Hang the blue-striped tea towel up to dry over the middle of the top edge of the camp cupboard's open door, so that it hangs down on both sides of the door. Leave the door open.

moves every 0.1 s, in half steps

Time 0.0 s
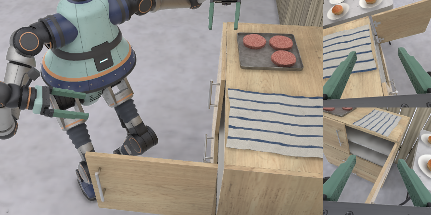C544 R443691443588542522525498403080e365727457 L552687537487560421404512525080e531702624

L500500500500500500480
L501508496500498500500
L501518490502496502500
L502534482502492504500
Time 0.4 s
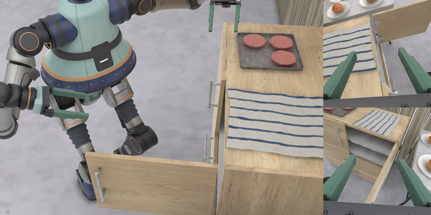C544 R443691443588542522525498403080e365727457 L552689535488561421403511523078e531703624

L505552473502486504500
L505570463505482505500
L507582457507478505500
L508588453507476505500
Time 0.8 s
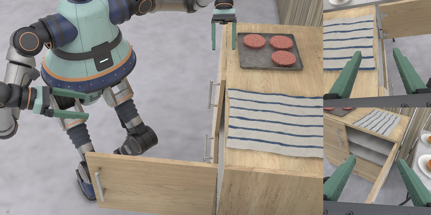C544 R443691443588542522525498403080e365727457 L554705527497564423401507509060e529708625

L508590453507476505500
L508580455507474507500
L508568455507472509500
L507546459507470509500
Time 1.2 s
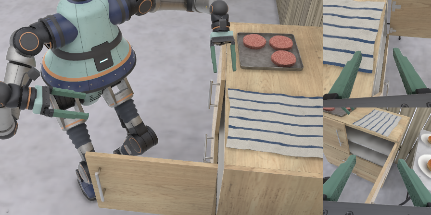C544 R443691443588542522525498403080e365727457 L555722517508568427401500489060e529706625

L506522465507468507500
L507508473507470507500e532442480
L507502479507472507500e526476468
L507500479507474507500e521516457
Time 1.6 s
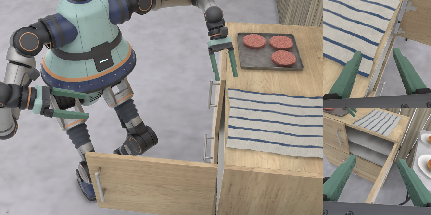C544 R443691443588542522525498403080e365727457 L557724512519572434405497470060e536697620

L505502477507472509500
L505504475509470509500
L505502473509470509500
L507502473509468509500
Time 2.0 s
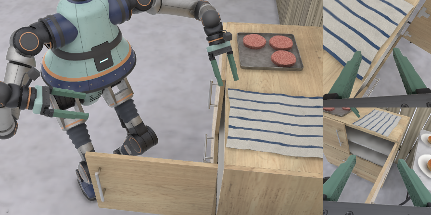C544 R443691443588542522525498403080e365727457 L558724505529579445416493447060e540706606

L505502475509468509500
L505502475507468509500
L503502473507470509500
L503502473509470509500
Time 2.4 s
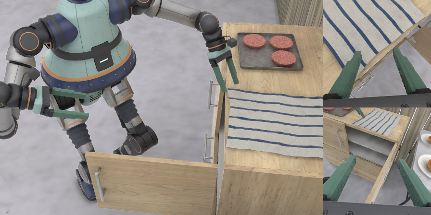C544 R443691443588542522525498403080e365727457 L559725500534584458431492428060e542710589

L503502475509470509500
L503502475509468509500e502488435
L503502475509468507500e505476443
L503500475509470507500e503472447
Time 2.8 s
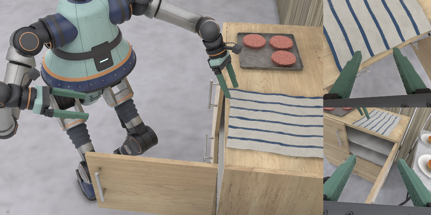C544 R443691443588542522525498403080e365727457 L560725494538589473451494413060e542708574

L503502475507470509500e501472447
L501502476507470509500e500468448
L501502474509468509500e496470448
L501506476507470509500e492474451
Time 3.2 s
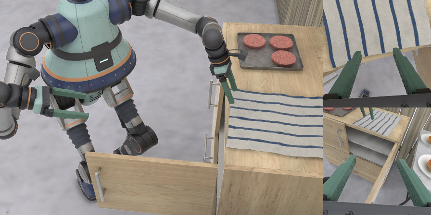C544 R443691443588542522525498403080e365727457 L560726489536592486471497404060e542701562

L503526479507476507500e494480467
L506544485505482505500e496490480
L507556489502490502500e500496498
L507558495500496500500e503502508
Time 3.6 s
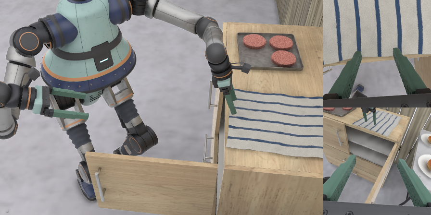C544 R443691443588542522525498403080e365727457 L561736486534594495485500401060e541698557

L508546499
L504532500
L502514500500500500500
hold
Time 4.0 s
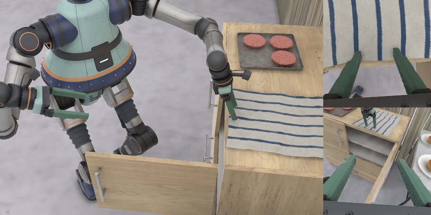C544 R443691443588542522525498403080e365727457 L562741486534594495486500401060e541700558

hold
hold
L500504500
L502508502
L504510501
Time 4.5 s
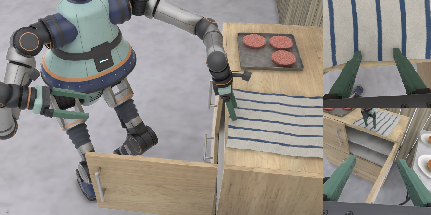C544 R443691443588542522525498403080e365727457 L562743486534594495486500401060e541700559

L504510501
L502512502
L500512502
L500510500
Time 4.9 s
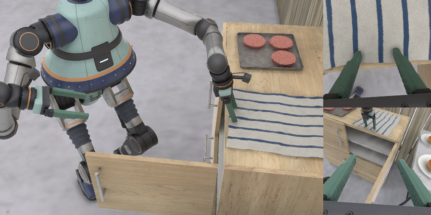C544 R443691443588542522525498403080e365727457 L563745486534594495486500401060e541701559

L500510500
L500512500
L500512500
L500512500
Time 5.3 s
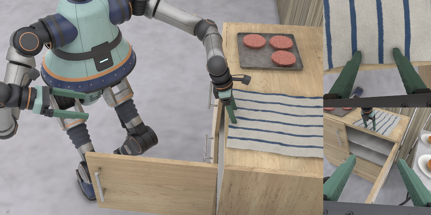C544 R443691443588542522525498403080e365727457 L563747486534594495486500401060e541702559

L500500500
hold
hold
hold
hold
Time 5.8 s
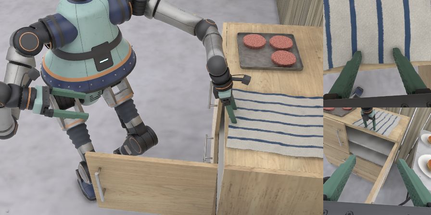C544 R443691443588542522525498403080e365727457 L563747486534594495486500401060e541702559

hold
L500504500
L502508500500500500493
hold
L502508500500500502493
L502508500500500502493
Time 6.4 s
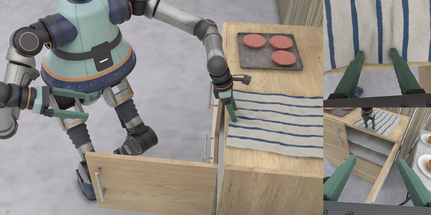C544 R443691443588542522525498403080e365727457 L563747486534594495486500401049e541702559

L502508498498502500493
L504508498498502500493
L504508500500500500493
L504508500500500500493
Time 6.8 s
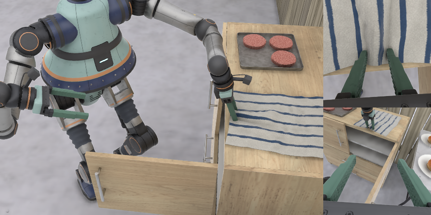C544 R443691443588542522525498403080e365727457 L564747486534594495485500401036e541702560

L502508500500500502493
L502508500500500502493
L504508500500500500493
L502508500500500500493
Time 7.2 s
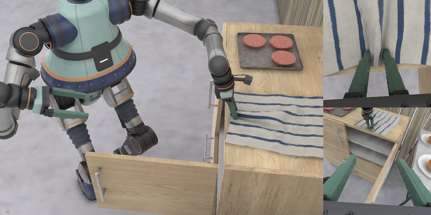C544 R443691443588542522525498403080e365727457 L564747486534594495485500401022e541702559

L502508500500500500493
L500508500500500500493
L500508500500500500494
L500508500500500502495
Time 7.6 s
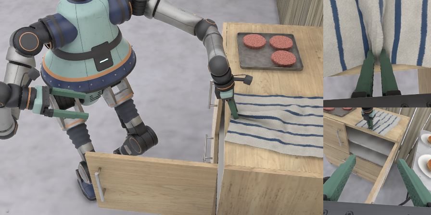C544 R443691443588542522525498403080e365727457 L564747486534594494486499401010e541702559

L500508500500502502497
hold
L500508502502500500497
hold
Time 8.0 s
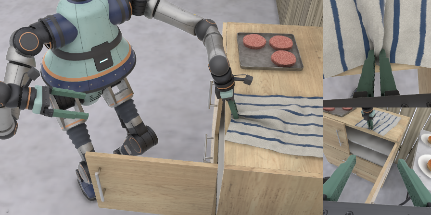C544 R443691443588542522525498403080e365727457 L564747486534594494485500401007e541702559

hold
hold
L500494502500502502500
L500476502500504502500
L500450500500508500500
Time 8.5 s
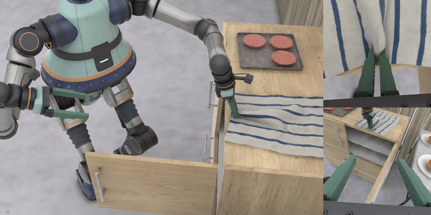C544 R443691443588542522525498403080e365727457 L564745486533594494484500401007e541701560

L498430500500510500500
L498412498502512500500
L496400497502516500500
L489396491500520500500e505446489
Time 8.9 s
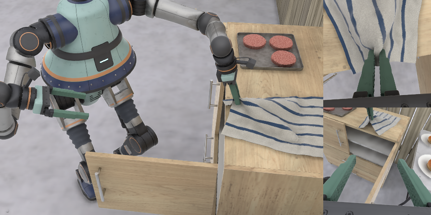C544 R443691443588542522525498403080e365727457 L564726485533594491474500403007e543693558

L484398488500524500500e505428491
Re502500500 L482398484500526500500e503412496
L480400484500526502500e498406496
L480400484500526502497e489416493
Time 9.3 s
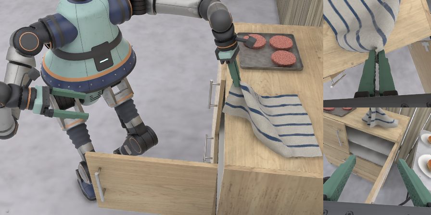C544 R443691443588542522525498403080e365727457 L560704482530594486456500410005e543675557

L478400483500528500500e483422490
L475400479498528498500e480436484
L471404475496528497500e478442483
L462420467493530495500e476446487
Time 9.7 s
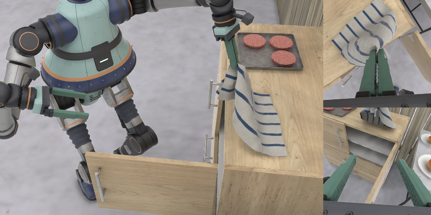C544 R443691443588542522525498403080e365727457 L555682478527594478438500421002e539660554

L453432460489530491500
L448444458485530490500
L444450455485530490500
L444454455485528490500
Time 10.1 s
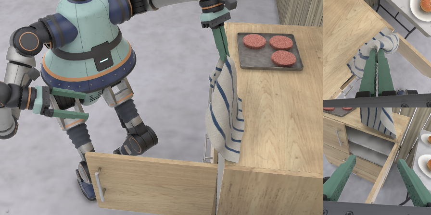C544 R443691443588542522525498403080e365727457 L544669469527589463422498438002e535653551

L442452453483530490500
L444452455483530490500
L444454455485528490500
L437460449485530490500
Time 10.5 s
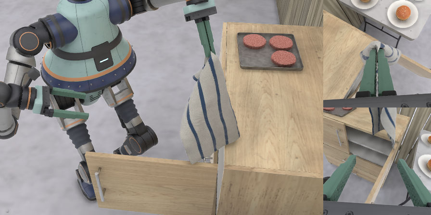C544 R443691443588542522525498403080e365727457 L531659458524582447410498456002e531650547

L431466446483530492500
L426480441485530496500
L419494435488530498500
L415502432488530498500
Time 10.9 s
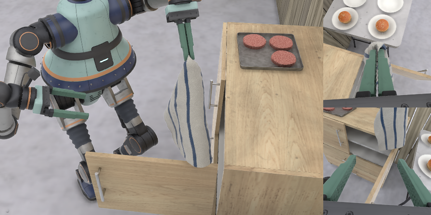C544 R443691443588542522525498403080e365727457 L514654445513574435402499479002e526649540

L415504432488528500500
L415506432488528500500
L415506434488528500500
L424504443490526499500
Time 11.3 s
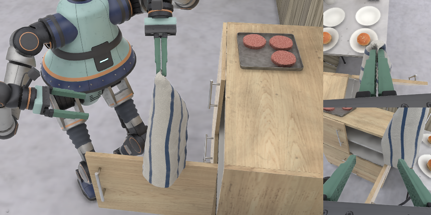C544 R443691443588542522525498403080e365727457 L496655430499568427400499500002e518651531

L436502452492522499500
L455502465492516499500
L473502477494510501500
L487500490
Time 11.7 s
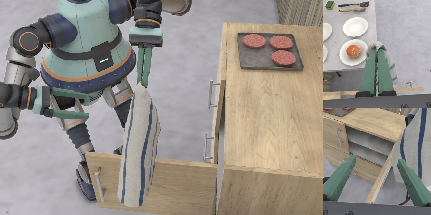C544 R443691443588542522525498403080e365727457 L485655422490564424401499513002e512653526

hold
hold
hold
hold
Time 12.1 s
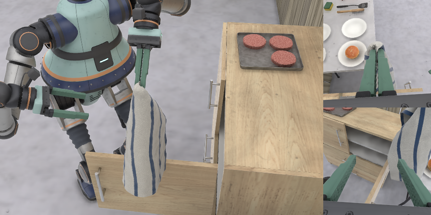C544 R443691443588542522525498403080e365727457 L484655422489564424401499513002e511653525

hold
hold
hold
hold
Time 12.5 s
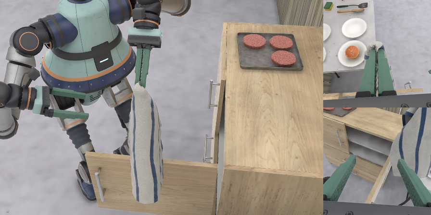C544 R443691443588542522525498403080e365727457 L485655422489564424401499513002e511653525

hold
hold
hold
hold
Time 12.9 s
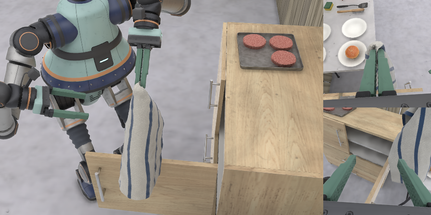C544 R443691443588542522525498403080e365727457 L485655422489564424401499513002e511653525

hold
hold
hold
hold
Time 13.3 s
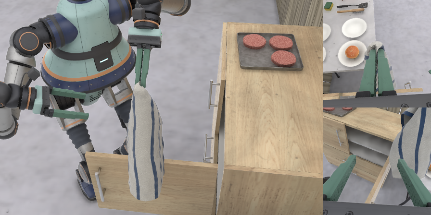C544 R443691443588542522525498403080e365727457 L485655422489564424401499513002e511653525

hold
hold
hold
hold
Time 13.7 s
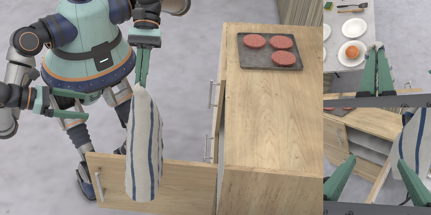C544 R443691443588542522525498403080e365727457 L485655422489564424401499513002e511653525

hold
hold
hold
hold
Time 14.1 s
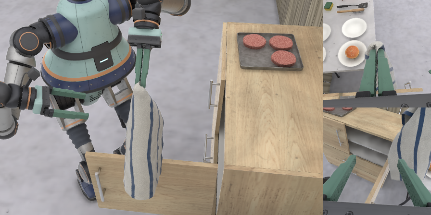C544 R443691443588542522525498403080e365727457 L485655422489564424401499513002e511653525

hold
hold
hold
hold
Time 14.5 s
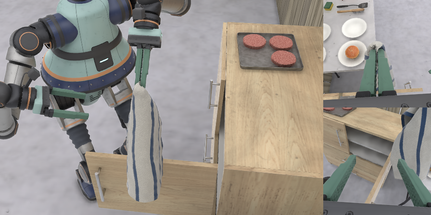C544 R443691443588542522525498403080e365727457 L485655422489564424401499513002e511653525

hold
hold
hold
hold
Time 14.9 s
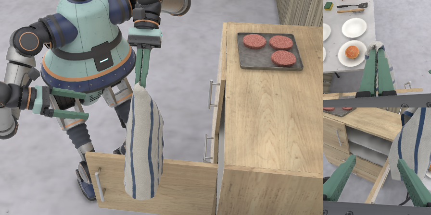C544 R443691443588542522525498403080e365727457 L485655422489564424401499513002e511653525

hold
hold
hold
hold
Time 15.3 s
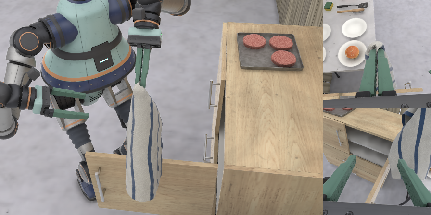C544 R443691443588542522525498403080e365727457 L485655422489564424401499513002e511653525

hold
hold
hold
hold
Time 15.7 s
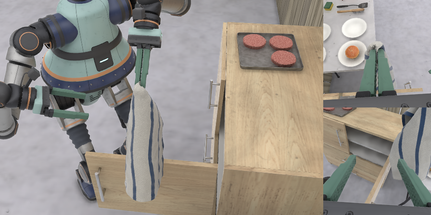C544 R443691443588542522525498403080e365727457 L485655422489564424401499513002e511653525

hold
hold
hold
hold
